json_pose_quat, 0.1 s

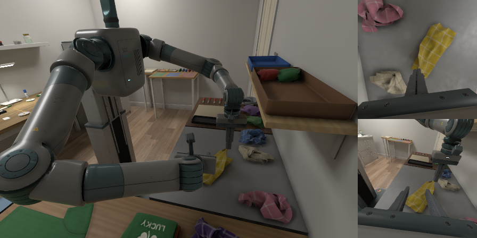R 501 -238 934, -4 87 -48, 100 4 0, 55. L 609 -51 859, 0 0 -100, -99 -12 0, 1. Camera 591 -769 1377, -27 85 -46, 96 28 -5
{"right": {"position": [0.501, -0.238, 0.934], "rotation": [0.367, -0.596, -0.621, -0.352], "gripper": 0.055}, "left": {"position": [0.609, -0.051, 0.859], "rotation": [0.001, 0.749, -0.663, 0.000], "gripper": 0.001}}

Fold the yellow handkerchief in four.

{"right": {"position": [0.501, -0.239, 0.935], "rotation": [0.375, -0.591, -0.616, -0.361]}, "left": {"position": [0.595, -0.051, 0.890], "gripper": 0.000}}
